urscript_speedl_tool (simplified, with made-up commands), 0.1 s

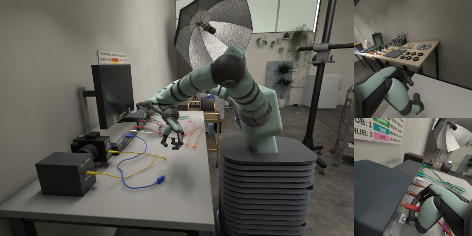R -233 375 1238, -48 87 11, 21 0 98, 0, tips 12 29 90, 16 46 92, 6 37 53. L -33 280 598, -33 87 -38, -76 0 65, 13, tips 14 -22 90, 14 -57 92, 5 -37 62. Base. Camera 423, -1 27 96, 100 2 0

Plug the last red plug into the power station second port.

right: speedl(in_tool([0.012, -0.004, 0.008, -0.02, 0.03, 0.04]), a=5)
right: rq_move(254)
right: set_thumb([0.000, 0.000, 0.000])
right: set_index([0.000, 0.000, 0.000])
right: set_middle([0.000, 0.000, 0.000])
left: speedl(in_tool([0.000, 0.000, 0.000, 0.00, 0.00, 0.00]), a=5)
left: rq_move(214)
left: set_thumb([0.000, 0.000, 0.000])
left: set_index([0.000, 0.000, 0.000])
left: set_middle([0.000, 0.000, 0.000])
set_base([0.000, 0.000, 0.00])
